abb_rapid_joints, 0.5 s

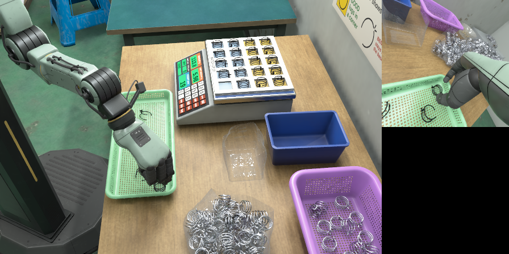R joints 108 18 86 0 -67 -1, -93 -598 58, 0 0 -100, -30 -95 0, 20, tips 19 28 149, 20 83 150, 8 52 89, -13 48 80. Torso joints 654. Base. Camera -580 -956 822, 62 33 -71, 43 -90 -4
MoveAbsJ [108.0,17.6,86.3,0.5,-66.8,-0.6], vmax, fine, tool0;
g_MoveTo 20.3;
Set_thumb [19.4,28.3,148.9];
Set_index [19.9,83.5,150.1];
Set_middle [8.4,51.9,89.0];
Set_ring [-13.4,48.3,79.8];
Set_torso [654.2];
Set_base [0.0,0.0,0.0];

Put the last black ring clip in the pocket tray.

MoveAbsJ [108.0,17.5,84.5,-0.1,-64.9,0.0], vmax, fine, tool0;
g_MoveTo 20.1;
Set_thumb [19.5,28.3,148.9];
Set_index [19.8,83.2,150.0];
Set_middle [8.4,51.4,88.3];
Set_ring [-13.7,48.1,79.0];
Set_base [0.1,0.1,0.0];
